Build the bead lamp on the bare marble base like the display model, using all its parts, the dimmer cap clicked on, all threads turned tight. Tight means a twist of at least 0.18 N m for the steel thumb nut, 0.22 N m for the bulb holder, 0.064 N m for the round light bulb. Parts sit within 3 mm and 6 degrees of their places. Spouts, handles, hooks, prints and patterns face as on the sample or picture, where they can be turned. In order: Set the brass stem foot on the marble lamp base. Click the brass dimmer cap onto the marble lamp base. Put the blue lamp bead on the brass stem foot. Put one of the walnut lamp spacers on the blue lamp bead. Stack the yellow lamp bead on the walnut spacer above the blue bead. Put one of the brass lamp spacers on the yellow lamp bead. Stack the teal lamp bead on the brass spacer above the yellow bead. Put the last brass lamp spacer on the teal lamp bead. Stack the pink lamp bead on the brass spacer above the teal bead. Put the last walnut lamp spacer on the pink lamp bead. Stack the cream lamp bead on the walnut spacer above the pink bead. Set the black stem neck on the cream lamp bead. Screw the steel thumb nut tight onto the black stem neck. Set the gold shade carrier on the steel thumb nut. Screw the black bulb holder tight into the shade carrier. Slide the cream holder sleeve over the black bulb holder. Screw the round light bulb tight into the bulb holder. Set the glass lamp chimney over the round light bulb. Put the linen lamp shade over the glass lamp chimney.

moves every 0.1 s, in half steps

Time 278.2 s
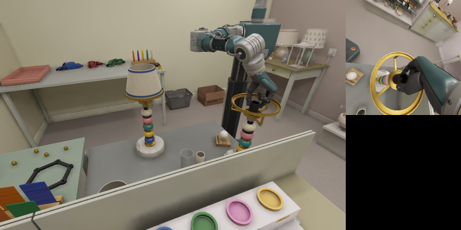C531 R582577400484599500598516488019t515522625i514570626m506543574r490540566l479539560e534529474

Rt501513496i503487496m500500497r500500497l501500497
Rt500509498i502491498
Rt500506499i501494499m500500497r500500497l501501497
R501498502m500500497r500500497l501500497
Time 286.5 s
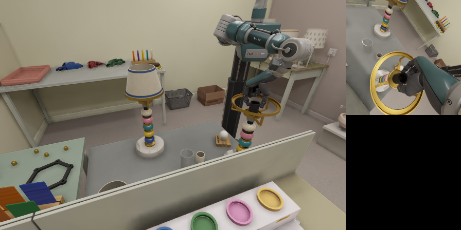C531 R581578400512598487435518574021t511522624i517572625m507545563r490543556l478542551e561516462

Rt502491499i500509500m500499504r500498503l500498502
Rt503493500i499510500m500498507r500497504l500499503
Ri499507500m500498508r500498506l501498506
Rt502499501i499500500m500500506l500499503
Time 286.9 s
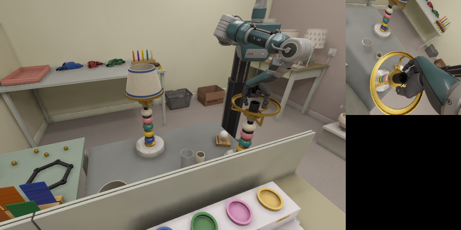C531 R581578400512598487435518574032t514515624i516581625m507542570r490540561l479540555e561516462

Rt501501500i499497500m500501505
Rt501501500i499497500r500500502l500500502
Rr500500502
Rr500500502
Rr500500502l500500502
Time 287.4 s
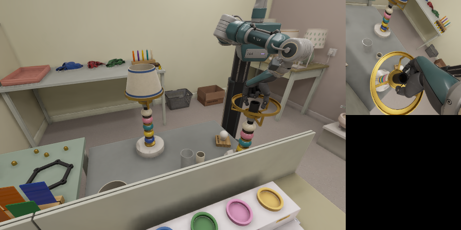C531 R581578400512598487435518574030t515516624i515578625m507544574r490540564l478540558e561516462

R500488504r500500502
R495470504500498500500e504476505
R476450505500492500500t500496500i500504500l501499501e495460512
R448436508501484502500e477456520
